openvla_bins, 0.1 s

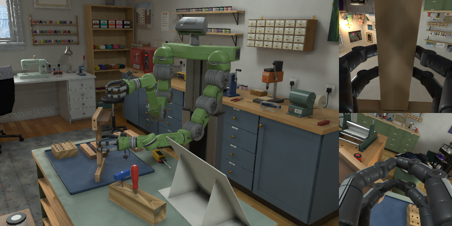R -318 -113 1596, -79 27 -54, -59 -54 59, 0, tips 18 -5 146, 18 7 147, -18 4 147, -18 -8 146. L -347 151 1542, -100 2 -3, 4 28 -96, 42, tips 18 30 145, 18 -28 144, -18 -28 144, -18 30 145. Base. Camera 747, 2 -96 -28

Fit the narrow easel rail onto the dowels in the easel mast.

124 130 116 134 140 108 0 128 128 128 128 128 128 128 128 128 128 128 128 128 128 128 128 128 128 56 128 128 128 128 128 128 128 128 128 128 128 128 128 128 128
